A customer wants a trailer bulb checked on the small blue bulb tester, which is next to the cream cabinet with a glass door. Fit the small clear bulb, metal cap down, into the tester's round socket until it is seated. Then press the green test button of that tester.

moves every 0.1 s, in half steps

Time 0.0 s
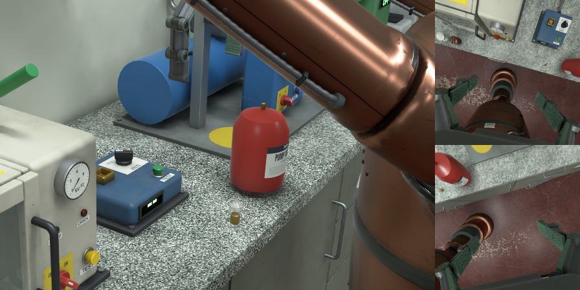C525 R624598611500600500551500586138e552547559 L503584489500600500551500586138e481518402

L500500500500500500492
L506510513501502502500
L516528537504504505480
L529550565507506508500
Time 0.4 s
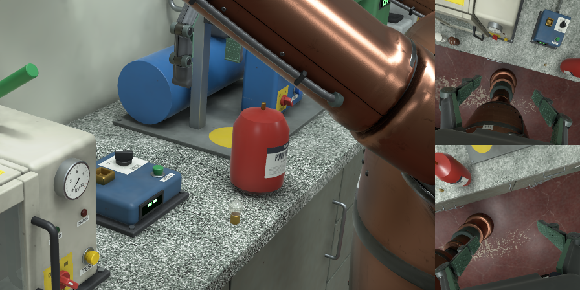C525 R624598611500600500551500586138e552547559 L504586491499600501552500585122e481519403

L540568589509508511480
L550580604510510512500
L554586609512512514480e514522614
L556590610512512514500e520526615
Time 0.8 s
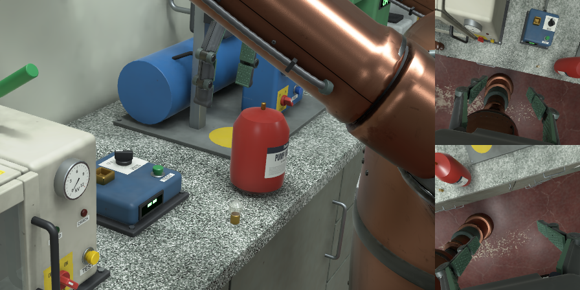C525 R624598611500600500551500586138e552547559 L511598507493600506557500582099e482522418

L556594608512512514479e526530615
L557596606513514515500
L556598605515512514483
L552602603515512514500
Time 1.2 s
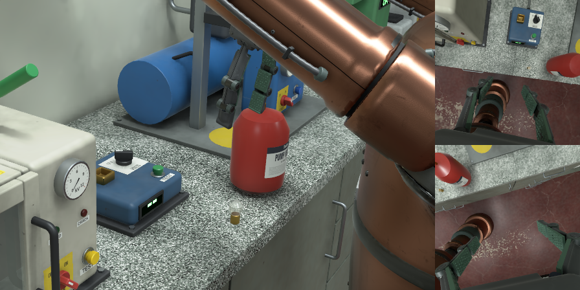C525 R624598611500600500551500586138e552547559 L519613524485598512562500578074e486527437

L549604600515512514484
L545610598515514514500
L543614595515514514500e544566597
L536618591515512514500e543572590
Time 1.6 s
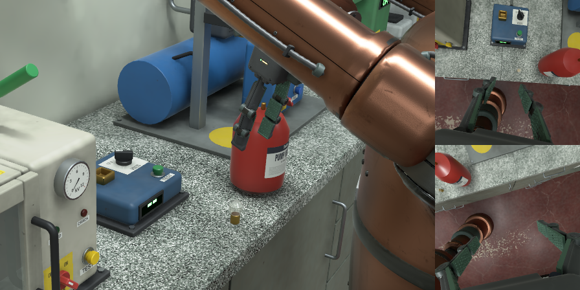C525 R624598611500600500551500586138e552547559 L526630539479596519567500574062e492537453

L528622587513512512500e543580584
L517626578512510511500e540586574
L505628570509510511500e535590562
L496616556e526584546
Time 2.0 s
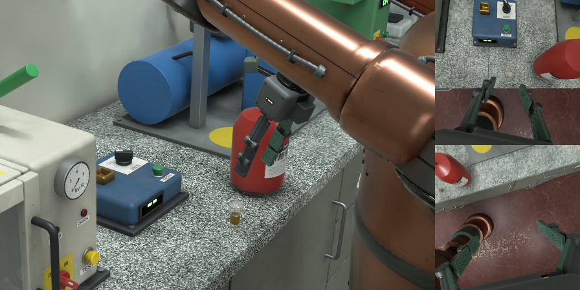C525 R624598611500600500551500586138e552547559 L529650551475594525571500570062e499549466

L491594542e519568531
R500498497 L491562526504502502500e510546518
Le504524507
L495514504
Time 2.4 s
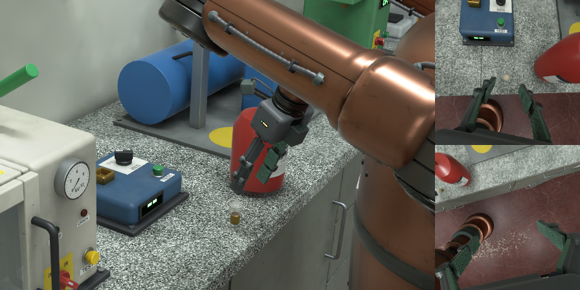C525 R624598611500600500551500586138e552547559 L528660556474593526572500570062e502558470

hold
hold
hold
L497502500500500500496
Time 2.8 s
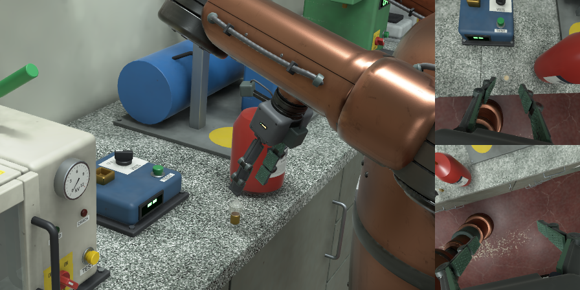C525 R624598611500600500551500586138e552547559 L528660556474593527572500570062e502558470

L494520505
L488542510500500500491
L482564516
L477574520500500500494
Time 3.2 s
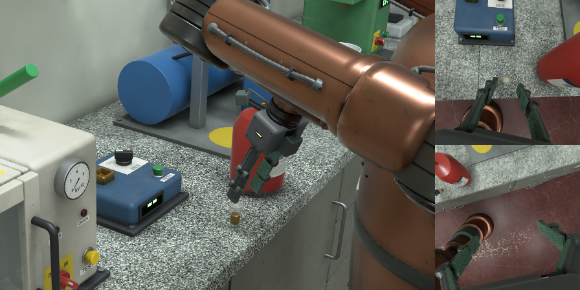C525 R624598611500600500551500586138e552547559 L526665557474593527572500570051e502563471

L479568518
L483554514
L489534509
hold
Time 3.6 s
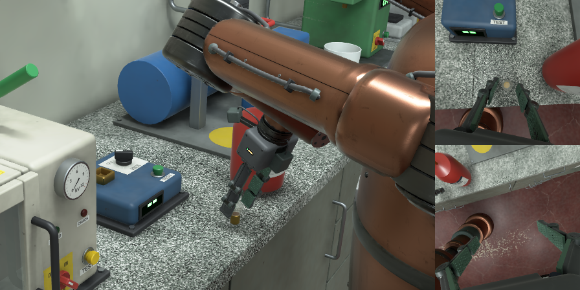C525 R624598611500600500551500586138e552547559 L523675560474593526572500570048e503571473

hold
L500500500501500502474
hold
hold
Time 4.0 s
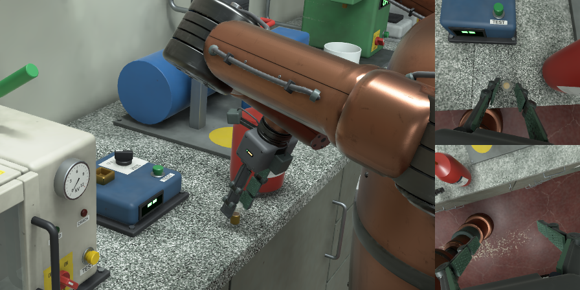C525 R624598611500600500551500586138e552547559 L523675560474593527572500570036e504571473

hold
hold
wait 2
L499500498502500499496
hold
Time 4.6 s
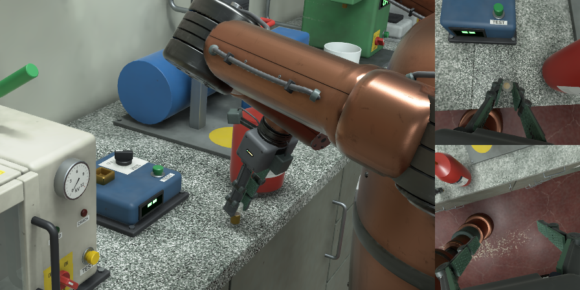C525 R624598611500600500551500586138e552547559 L523675560474593527572500570025e504571473

hold
hold
hold
hold
L499478498e501480502
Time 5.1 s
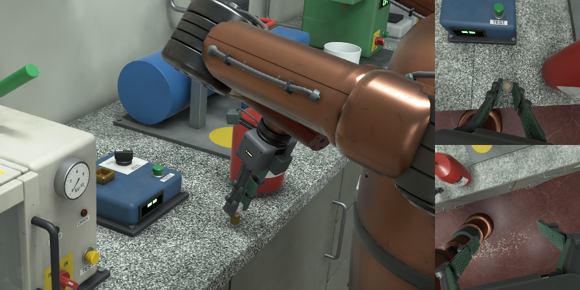C525 R624598611500600500551500586138e552547559 L523675560474593527572500570025e503571472

L494452500e496460495
L486416502e490436488
L476392502
L463378503
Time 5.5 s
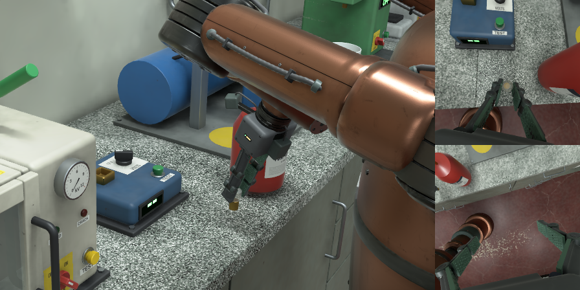C525 R624598611500600500551500586138e552547559 L522666560474593528572499570025e502564471

L446374505
L426382506
L409394507e474444464
L392414509e476456466
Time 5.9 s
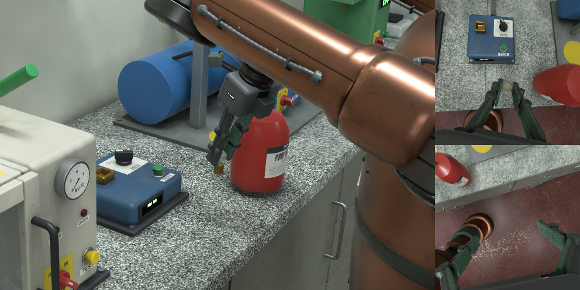C525 R624598611500600500551500586138e552547559 L511647561474593527572499570025e497553465

L377434511
L369452513
L360470512
L359484511
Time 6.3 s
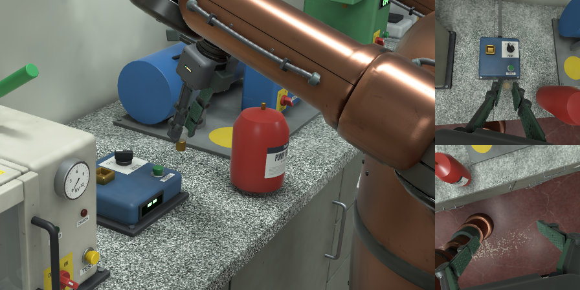C525 R624598611500600500551500586138e552547559 L492638563475593527572499569025e493551461

L356492511
L357496512e491534502
L361502514e501536510
L380518517500500503500
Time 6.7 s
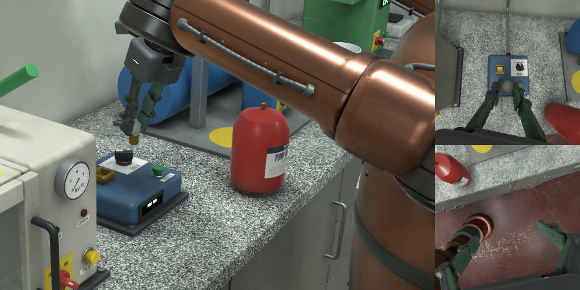C525 R624598611500600500551500586138e552547559 L470638565475593527572499570025e491556460

L404532520
L439546518
L468548517
L489536512
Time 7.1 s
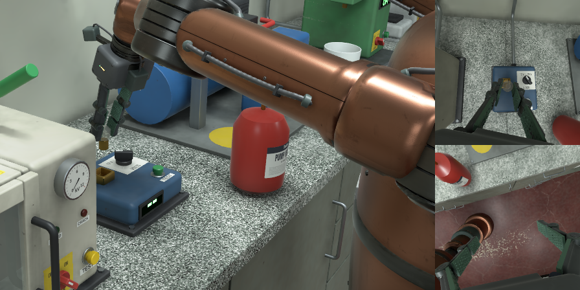C525 R624598611500600500551500586138e552547559 L457643568474593527572500569025e494565465

L498520507
hold
hold
hold
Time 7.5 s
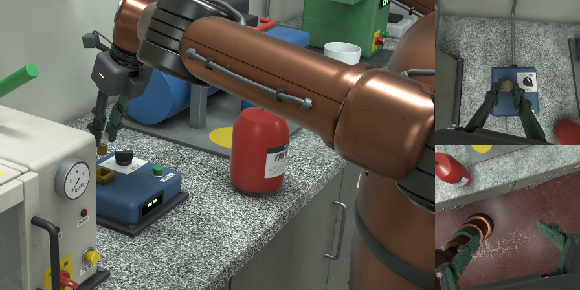C525 R624598611500600500551500586138e552547559 L457646569474593527572500570025e495567466

hold
L502522499
L502544499
L502560499
L500560500
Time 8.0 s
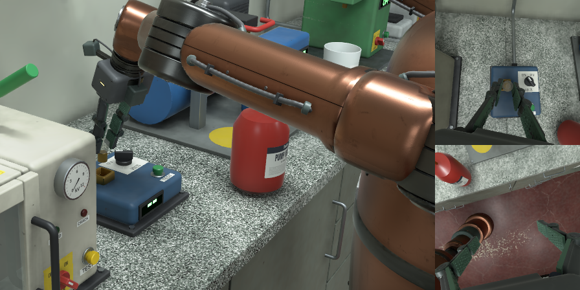C525 R624598611500600500551500586138e552547559 L457650569474593527572500569025e496571466

L499554498
L500546500
L502532499
hold
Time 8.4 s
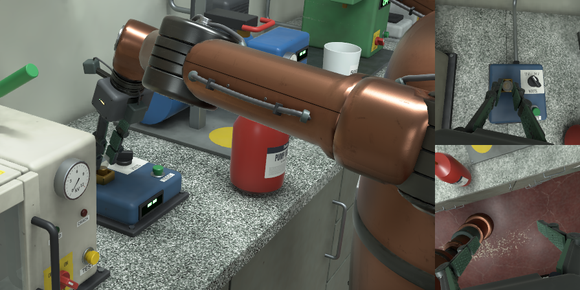C525 R624598611500600500551500586138e552547559 L457659569474593527572500570025e497576467

hold
hold
L500504497500500500519
hold
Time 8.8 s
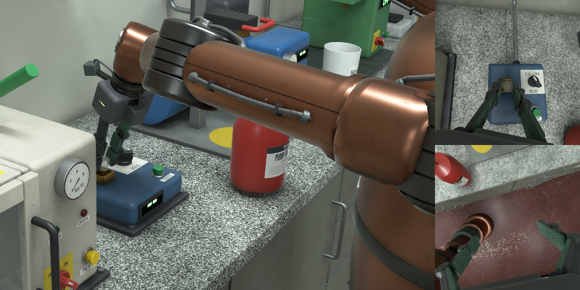C525 R624598611500600500551500586138e552547559 L457659569474593527572500570027e497577467

L499502498
hold
hold
hold
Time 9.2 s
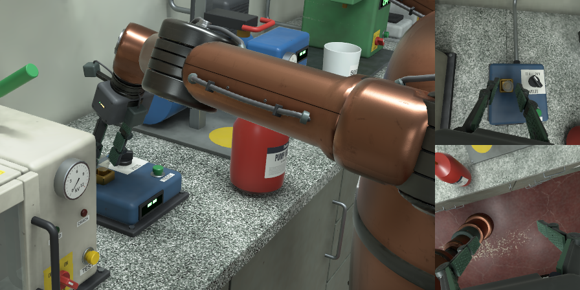C525 R624598611500600500551500586138e552547559 L457660569474593527572500570044e497577467

L500488500
L500466500e497470497
L506442500
L514428504
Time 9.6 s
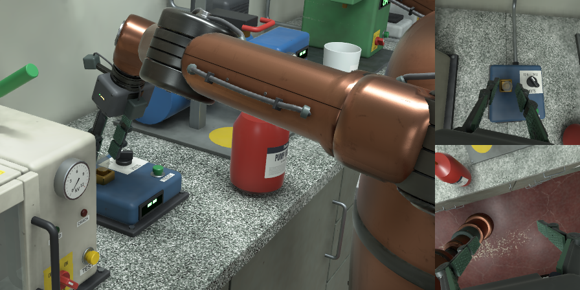C525 R624598611500600500551500586138e552547559 L457654569473592527572500570044e496574467

L538436510499500498481
L565456520
L593480531499500498464
L616496540
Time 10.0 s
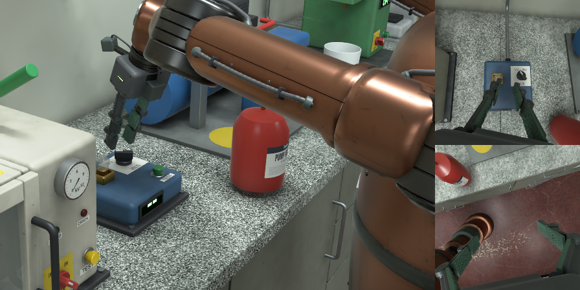C525 R624598611500600500551500586138e552547559 L467648573474593527572500570027e497568468

L615514541500500500468e546496535
L601532534
L571554524
L540570513
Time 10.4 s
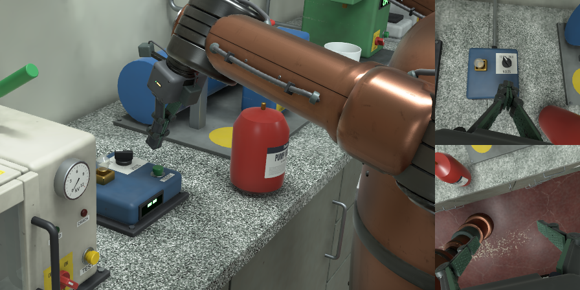C525 R624598611500600500551500586138e552547559 L482653578474593526572501570000e504569473

L517578504
L506572500
L502554499
L502532499
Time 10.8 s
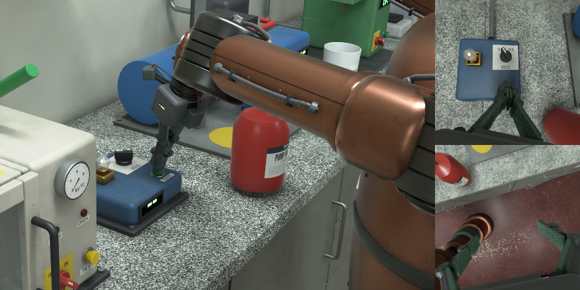C525 R624598611500600500551500586138e552547559 L483664579474593527572500570000e507576475

hold
hold
hold
L505470496500500500516e489472494
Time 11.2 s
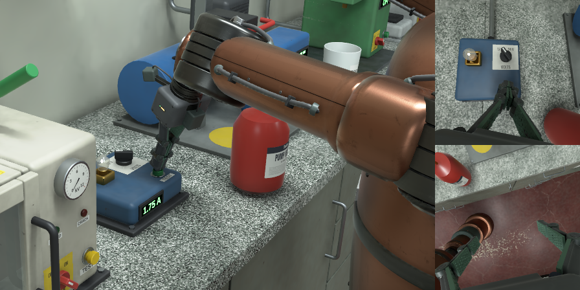C525 R624598611500600500551500586138e552547559 L483664579474593527572500570000e507577475

L508430491500500500540e480440489
L519388479500500500540e465404475
L528368468500500500540e463388466
L532378464500500500540
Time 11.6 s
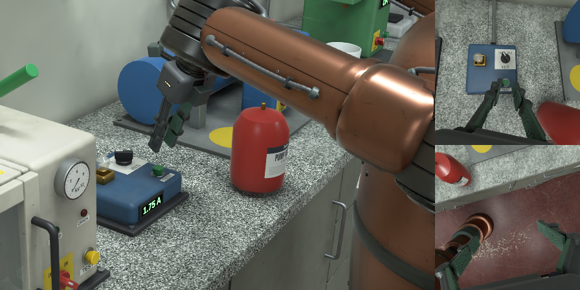C525 R624598611500600500551500586138e552547559 L486648576473592527572500570033e502566472

L529400467499500498540
L521436479499500498535
hold
hold
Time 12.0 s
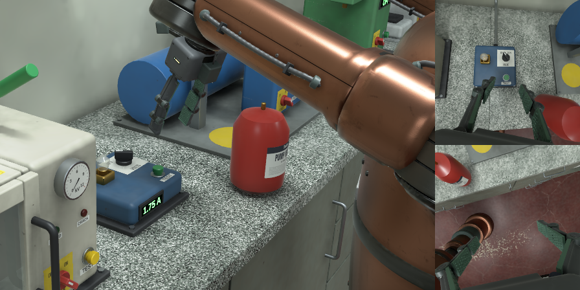C525 R624598611500600500551500586138e552547559 L489638572474593527572500570069e499555468

hold
L500498497
hold
hold
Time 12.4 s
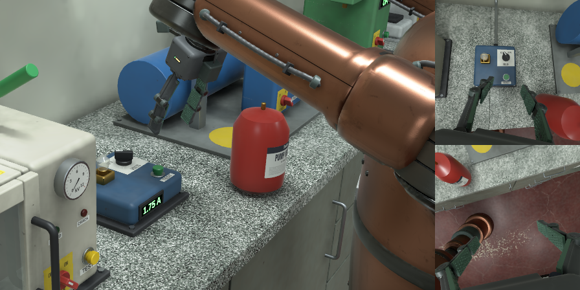C525 R624598611500600500551500586138e552547559 L489638572474593527572500570072e499555468

hold
hold
hold
hold
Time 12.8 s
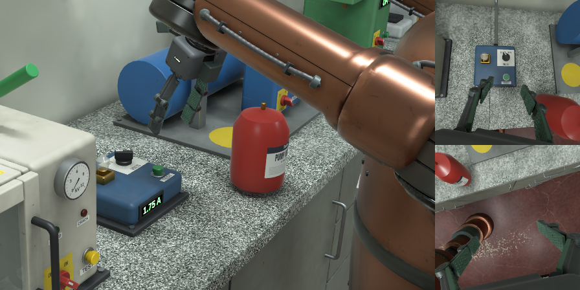C525 R624598611500600500551500586138e552547559 L489638572474593527572500570072e499555467

done
